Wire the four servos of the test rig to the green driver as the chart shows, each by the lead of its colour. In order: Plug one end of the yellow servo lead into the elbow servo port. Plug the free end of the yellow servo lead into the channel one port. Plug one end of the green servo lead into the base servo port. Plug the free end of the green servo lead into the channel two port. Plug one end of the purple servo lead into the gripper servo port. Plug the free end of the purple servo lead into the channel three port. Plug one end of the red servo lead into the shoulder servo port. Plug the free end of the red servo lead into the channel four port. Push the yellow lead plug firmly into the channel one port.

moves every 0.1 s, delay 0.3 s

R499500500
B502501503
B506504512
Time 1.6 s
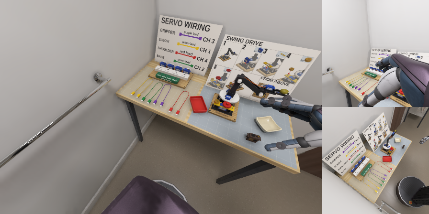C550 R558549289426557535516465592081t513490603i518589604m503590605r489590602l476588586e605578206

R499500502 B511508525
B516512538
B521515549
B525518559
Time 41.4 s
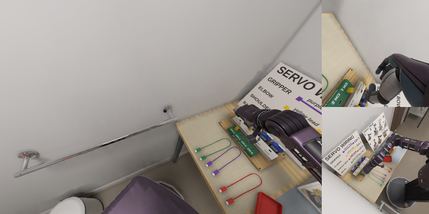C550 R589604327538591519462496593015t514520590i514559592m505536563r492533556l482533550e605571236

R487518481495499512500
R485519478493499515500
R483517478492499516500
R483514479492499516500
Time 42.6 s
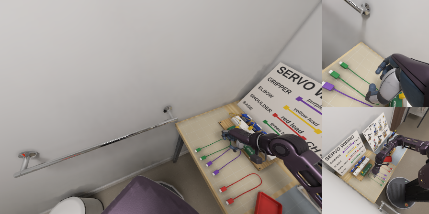C550 R572622306486599495461499592015t514520590i514559592m505536563r492533556l482533550e604579223

R490518493496500508500
R494510496
R498503499499500501500
hold
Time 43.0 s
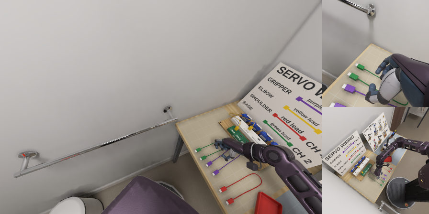C550 R566632301466593486460500592015t514520590i514559592m505536563r492533556l482533550e601585221

hold
hold
R491505500t500502500i500498500m500500499
R484512500t501504499i501495498m500500498r500501498l500500499
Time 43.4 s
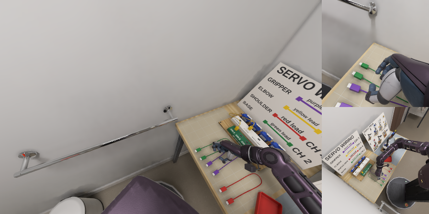C550 R565635300463591484460500592015t514520590i514559592m505536563r492533556l482533550e601587221

R477517501t500501500i500498500m500500499r500500499
R476519501500500501500t500504499i500497499m500500499r500500498l500500499
R481520501t500499500i500500501m500500501r500500501l500500501
R488518501t500502499i500497499m501500500r500501500l501500500
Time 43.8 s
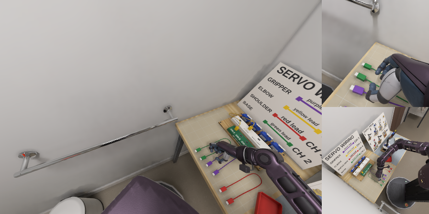C550 R560638300463592484460500592011t514523590i515556591m505536562r492534555l482533550e599588222

R495514500t500499500i500499500m500500501r500500501l501500501
R498511500t500500501i500501501
R499507499t500499501
Rt499503502i500496501
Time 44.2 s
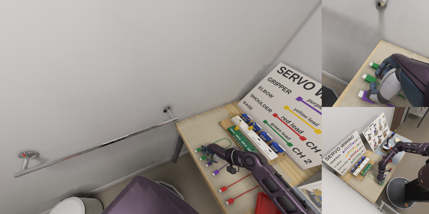C550 R554646300462591484460500592009t514524589i515554591m505536562r492534555l482533550e596593223

Rt499503502
Rt499503502i501494500
Rt498503501i501494499
R498506499i501494500
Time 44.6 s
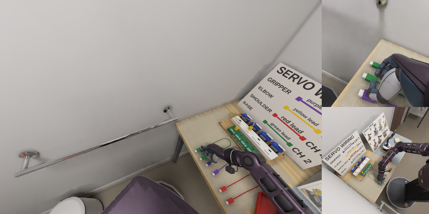C550 R554647300463591484460500592007t516525589i515553592m505536562r492534555l482533550e595594224

Rt498499500i500498498
Rt498502499i500496497m500500498r500500499l500500498
Rt499506497i501493495m500500497r500500497
Rt499506498
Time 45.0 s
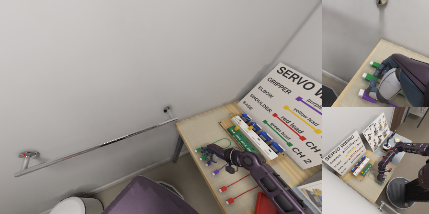C550 R554647300463591484460500592003t517527590i515549593m505536562r492534555l482533550e596594224

Rt499507498i502492496m500500497r500500498l501500498
Rr500500498
R498501499m500500497r500500498l501500498
R498495499r500500498l500500498
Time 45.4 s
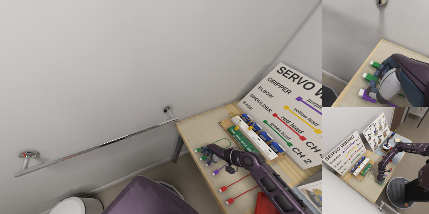C550 R554647300463591484460500592004t517527589i515549592m505536559r492534553l482533548e595594224

R499482499e508490498
R499471500i500494497m500500498r500500498l500500498
R499477500t501506498m500500498r500500498
Rt501507497m500500498r500501498l500501498
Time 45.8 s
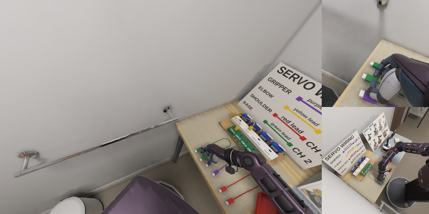C550 R554645300462591483460500592003t516526590i517548592m505536556r492533551l483533546e595594223

Rt501506497m500501498
Rt500504498i500497499
Rm500501500r499502500l500501500
Rm500500502l500501501
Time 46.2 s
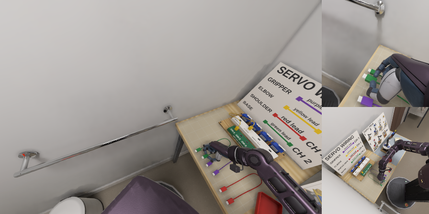C550 R554638300462591484460500592004t515526590i516548592m505536554r492534548l482534544e598590223

Rt501504498r500501501l500500501
hold
hold
R502503502
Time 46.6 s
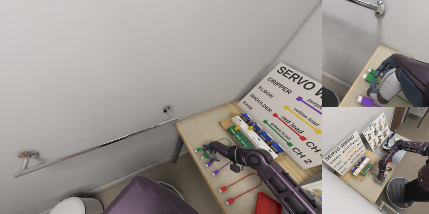C550 R554638300462591484460500592004t515526590i515549592m505537554r491536548l482535544e598590223

R506506505
R510509507
R512511508500500499500
R511511507
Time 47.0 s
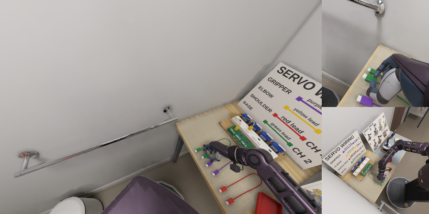C550 R555639300462591484460500592004t516526590i515549592m505537555r492536549l482534544e598590223

R509511506t501505498i501496498
R506510504t501504498i501497498m500500499r500500499
R503508503t500503499i500498499m501500500
Rt500501500i500499500m501500500r499500500
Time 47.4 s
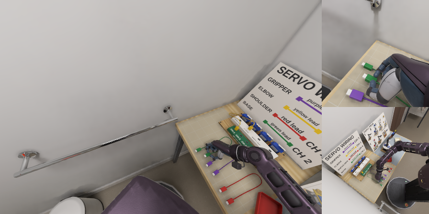C550 R559643303463591484460500592004t516526590i515549592m505537555r492536549l482534544e597591225

Rt500499500i500501500m500500501r500500501
R499500500t500496500i500504500m499500500
Rt499494500i499506500
Rt499497500i499507500m500500503r500500502l500500501
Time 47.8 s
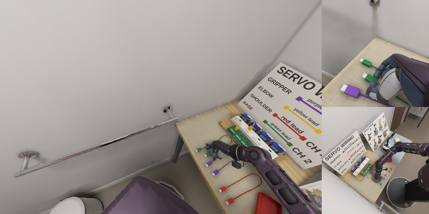C550 R561646304463591484460500592004t516526590i515549592m506537555r491536549l482534544e596592227

R499500500m500500505
Rt499501500m500500505r500498503l501498503
R499501500i500500499m500500504r500499504l501498503
R499504500r500499503
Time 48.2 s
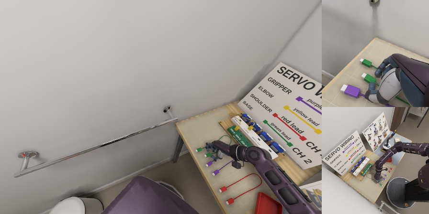C550 R561646304463591484460500592012t516522590i514555592m505537556r492535550l482534545e596592227

R499507500m500500502
R499505500r500500502l500500501
Rl500500501
Ri500500501r500500501
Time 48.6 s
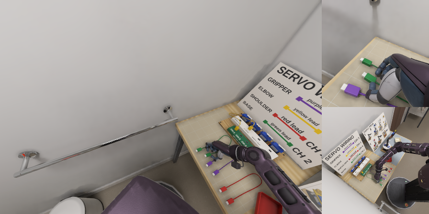C550 R561647304463591484460500592011t515523590i514556591m505537561r492534554l482532548e596593227

Rt499500501l500500501
hold
R498501499500504500500l500501501
R498502498500511500500
R498502497500512500500t499505500i500495500
Rt500505500
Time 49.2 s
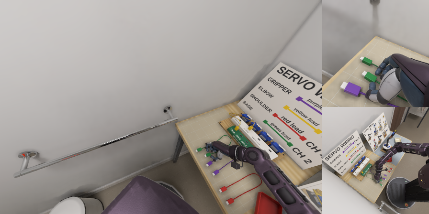C550 R561648304463591484460500592011t515523590i515556591m505537562r492534555l482532549e595593227

Ri501495500
Ri501495500
R497499501t500497500i500499500
R497495500t500501499i500497498r500500499l500500499
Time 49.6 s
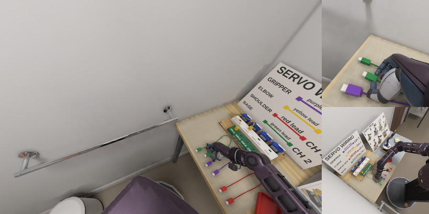C550 R561648304461592489472500596006t514526590i515552592m505537562r492534555l482533550e596593223

R498485500t501505498i501494497m500500497r500500497l500500498
R500473500t501504499i501496498l501500498
R500473500l501500498
R499485500m500500497r500500498l501500498
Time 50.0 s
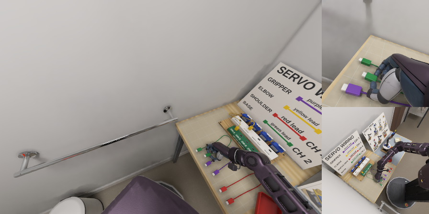C550 R560647303461591489472500596006t514525590i515550592m505537562r492534555l482533550e596593223

Ri500497499r500500498l500500498
Rm500500497r500500498l500500498
Rr500501498
R500499500t500502499l500501499
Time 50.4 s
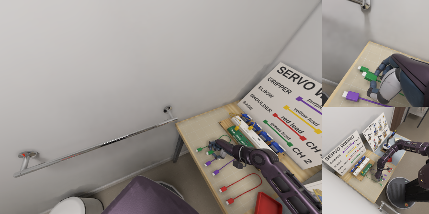C550 R561638304461592489472500596004t515526590i516549591m505537559r492534552l483533547e599590222

R508495501500500497500
R519490501501500493500
R530484502501499489500t500504499i501496498
R539479502502499486500
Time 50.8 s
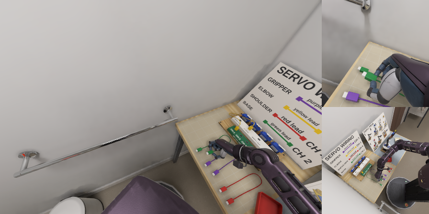C550 R561638303461591489472500596004t515526590i515549592m505537556r492535550l482533545e599590222

R545476503503500484500e513475497
R548475502503500482500
R550475502502501482500
R550476503502502482500
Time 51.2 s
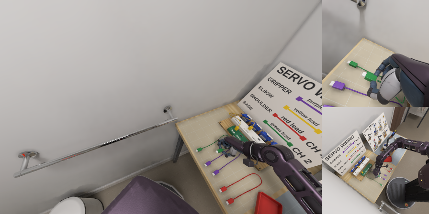C550 R573632304474596490471502596004t514526590i515549592m505537556r492535550l482534545e602584222

R549476503503502482500
R549476503503502481500
R548477502503502481500
R547481502503501482500
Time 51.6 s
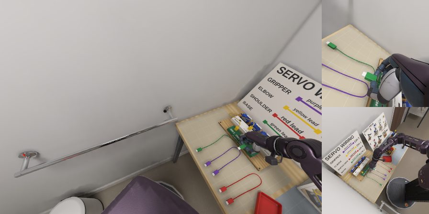C550 R595623306499600495474505596004t514526590i516549592m505537556r492535550l482534545e607575220

R541491502505499483500
R535502501506497483500
R528515501507494484500t501505499i501495498m500500499r499501499l500500499
R524525500508492485500t501505498i501494497m500501498r499501498l500501499
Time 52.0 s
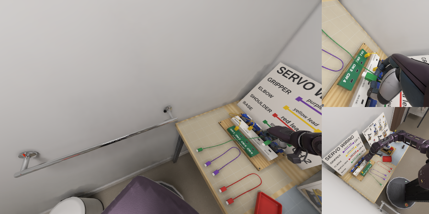C550 R616614307525597499477507597004t514526590i516549592m505537556r492535550l482534545e609569219

R520529500508492487500t501506498i501493497
R517529500508493488500t501507497i501493496m500501498l500501499
R512523501507494490500t501508497i501492496r500500499
R509518500506496493500l500500499
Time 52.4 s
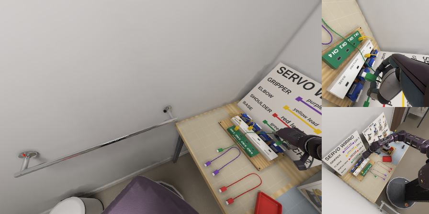C550 R630618308545589511471503596004t514527590i516549592m505537555r491536549l482534544e608571217

R505515500504498496500t501507497i501493496
R501515500t501504498i501495497
R499509500t500503499i501496498m500499501l501500501
R498503500m500499502r500500501
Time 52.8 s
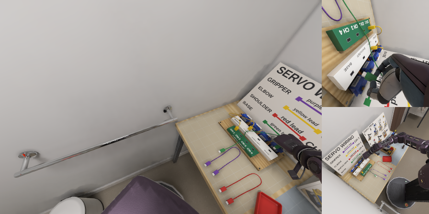C550 R637628309555580524463498593004t515527590i515549592m505538553r491536548l482535543e606577215

R498500500l500499501
Rr500500501l500499501
hold
hold
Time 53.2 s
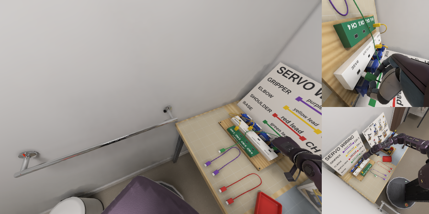C550 R637632309556579526462497593004t515526590i515549592m505537554r491536548l482535544e605579216

R496502498498500499500
R494504497497501499500
R495504499
R497502501
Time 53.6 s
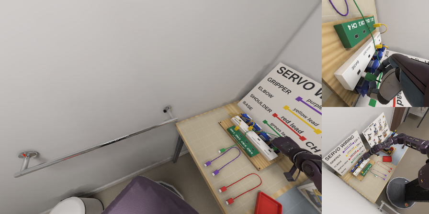C550 R637632309556579525462497593004t514526591i516549592m505537555r491536549l482534544e605579216

R499501503
R500501503
R500500503
R500500501
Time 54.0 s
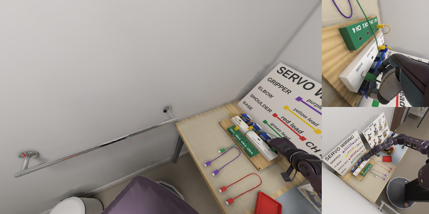C550 R636634308557579523463500593004t514526591i516549592m505537555r491536549l482534544e605580216

R500501500
hold
R498502499
R497502499
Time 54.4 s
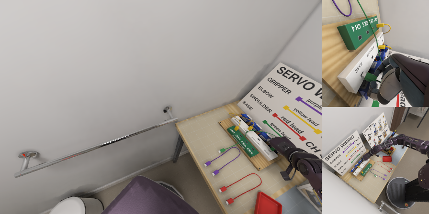C550 R636635309557579523463500593004t514526591i516549592m505537555r491536549l482534544e604580217

R496502498t501504498m500500501
R495501497t502505498i501495497m501500500
R494501497t502506498i501494497m500500499r500500499l500501499
R493502497
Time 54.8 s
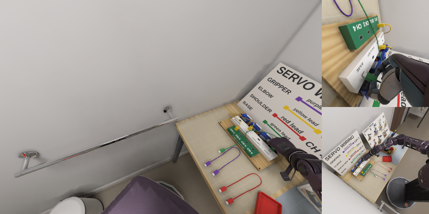C550 R636635309557579523463499593004t513526590i516549592m505537555r491536549l482534544e604580217

R493503497t502507497i501493496m500501498
R493504496t502508497i501492496r500501499
Rl500500499
hold
